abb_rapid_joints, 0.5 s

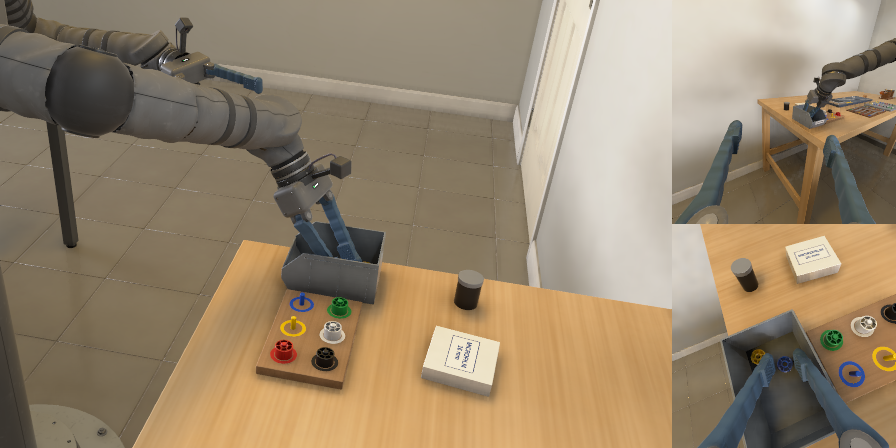R joints 86 18 -112 76 -149 79 76, 710 -138 37, 52 -23 -82, -40 -92 0, 29. L joints -24 44 6 124 118 -28 112, 474 247 154, 75 -66 -7, -66 -74 -12, 124. Camera 661 -1083 690, 3 85 -52, 100 2 8
T_ROB_R: MoveAbsJ [85.5,17.6,-112.4,76.1,-149.1,78.6,76.4], vmax, fine, tool0;
T_ROB_R: g_MoveTo 29.4;
T_ROB_L: MoveAbsJ [-23.5,44.4,6.1,123.5,118.5,-28.0,112.3], vmax, fine, tool0;
T_ROB_L: g_MoveTo 124.0;

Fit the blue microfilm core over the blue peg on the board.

T_ROB_R: MoveAbsJ [84.0,17.2,-112.5,74.9,-149.8,77.5,77.0], vmax, fine, tool0;
